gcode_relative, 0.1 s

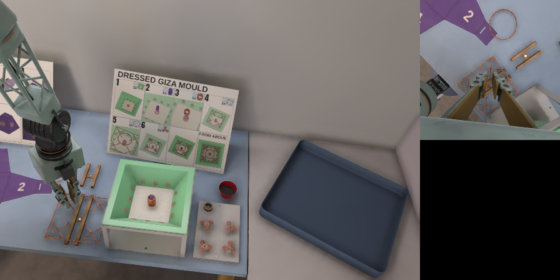R 558 -120 53, 0 0 -100, 71 -70 0, 15. Camera -108 -509 1126, 68 -2 -73, 9 -99 10

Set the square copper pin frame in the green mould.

G91 G1 X0.3 Y-0.2 Z-6.8 A0.0 B0.0 C0.0 S14.5
